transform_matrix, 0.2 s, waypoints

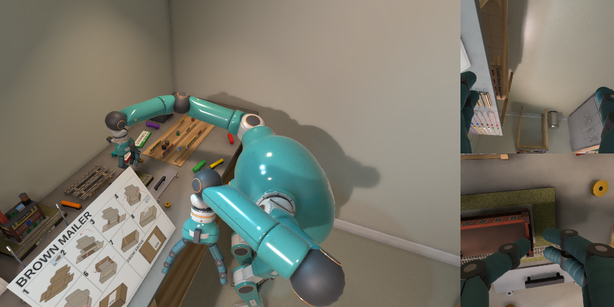R 593 -153 93, -4 -10 -99, -42 -90 11, 13, tips 0 -16 145, 12 14 147, -12 14 146. L 299 382 207, 12 46 -88, -96 27 1, 126, tips 0 75 145, 12 -74 147, -12 -74 147. Base. Camera 273 717 866, -9 -77 -63, -100 6 6
right matrix: 0.908 -0.418 -0.044 0.593 -0.420 -0.902 -0.100 -0.153 0.002 0.109 -0.994 0.093; gripper: 0.013; thumb: 0.000 -0.016 0.145; index: 0.012 0.014 0.147; middle: -0.012 0.014 0.146
left matrix: -0.237 -0.964 0.120 0.299 -0.845 0.266 0.465 0.382 -0.480 0.009 -0.877 0.207; gripper: 0.126; thumb: 0.000 0.075 0.145; index: 0.012 -0.074 0.147; middle: -0.012 -0.074 0.147
base: 0.000 0.000 0.000

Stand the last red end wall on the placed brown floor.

right matrix: 0.868 -0.495 -0.052 0.565 -0.497 -0.862 -0.096 -0.188 0.003 0.109 -0.994 0.103; index: 0.012 0.015 0.147
left matrix: -0.237 -0.964 0.121 0.299 -0.844 0.266 0.465 0.381 -0.481 0.008 -0.877 0.207
